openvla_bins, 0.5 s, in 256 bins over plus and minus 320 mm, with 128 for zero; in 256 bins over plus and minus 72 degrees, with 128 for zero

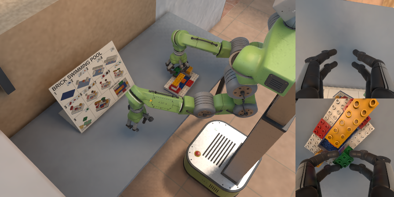R 171 -163 1542, 2 58 82, -99 14 -8, 22, tips 18 -19 130, 18 18 129, -18 18 130, -18 -19 129. L -51 129 1342, 0 56 83, -57 68 -47, 39, tips 19 27 147, 18 -28 146, -18 -27 146, -18 27 146. Base. Camera 1249, 0 -57 -82

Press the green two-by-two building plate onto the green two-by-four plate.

128 126 124 128 128 128 50 128 128 128 128 128 128 128 128 128 128 129 128 128 128 128 128 128 128 79 128 128 128 128 128 128 128 128 128 128 128 128 128 128 128
